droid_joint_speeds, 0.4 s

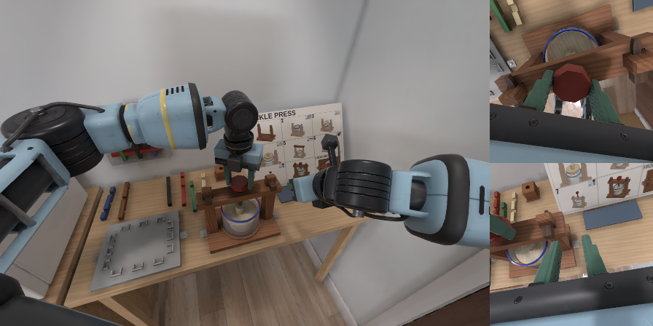R joints 109 33 -94 117 -134 63 67, 531 -37 230, 63 34 -70, 48 -88 0, 30. L joints 112 26 -92 87 92 -89 -120, 530 118 204, 0 0 -100, -2 -100 0, 50. Torso joints 464. Base. Camera 160 19 592, 75 17 -64, 22 -98 0

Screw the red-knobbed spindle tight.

[0.01, 0.00, 0.00, 0.00, 0.00, 0.00, 0.00, 0.73, 0.00, 0.00, 0.01, 0.01, -0.01, 0.00, -1.57, 0.41, -0.002, 0.000, 0.000, 0.000]
